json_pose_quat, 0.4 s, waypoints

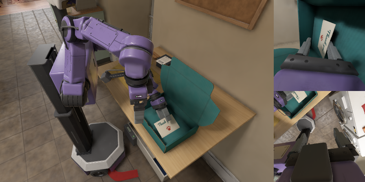R 335 -436 379, 0 0 -100, 0 -100 0, 94. L 516 -281 59, 32 -72 -62, -25 56 -79, 56. Base. Camera 294 -770 795, 9 70 -71, 99 -12 0
{"right": {"position": [0.335, -0.436, 0.379], "rotation": [0.000, -1.000, 0.000, 0.000], "gripper": 0.094}, "left": {"position": [0.516, -0.281, 0.059], "rotation": [0.091, -0.188, 0.879, -0.428], "gripper": 0.056}, "base": [0.000, 0.000, 0.000]}

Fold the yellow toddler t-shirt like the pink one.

{"right": {"position": [0.334, -0.436, 0.380]}, "left": {"position": [0.469, -0.162, 0.145], "rotation": [0.066, -0.225, 0.913, -0.335]}}
